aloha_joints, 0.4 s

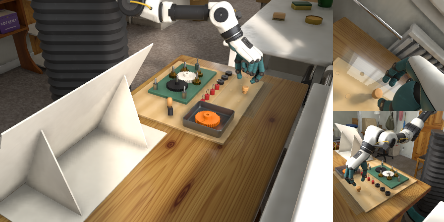R joints 40 25 53 7 -58 20, 603 -512 74, 0 0 -100, 85 -53 0, 31, tips 15 24 125, 24 69 126, 6 70 125, -10 40 66, -21 39 59. Torso joints 336. Base. Camera 305 -1421 550, 3 83 -56, 100 -3 1
[0.706, 0.436, 0.927, 0.125, -1.018, 0.357, 0.32, 0.015, 0.024, 0.125, 0.024, 0.069, 0.126, 0.006, 0.070, 0.125, -0.010, 0.040, 0.066, -0.021, 0.039, 0.059, 0.336, 0.000, 0.000, 0.000]

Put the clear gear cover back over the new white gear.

[0.713, 0.429, 0.888, 0.119, -0.987, 0.355, 0.32, 0.015, 0.024, 0.125, 0.024, 0.069, 0.126, 0.006, 0.071, 0.125, -0.010, 0.040, 0.066, -0.021, 0.039, 0.060, 0.336, 0.000, 0.000, 0.000]
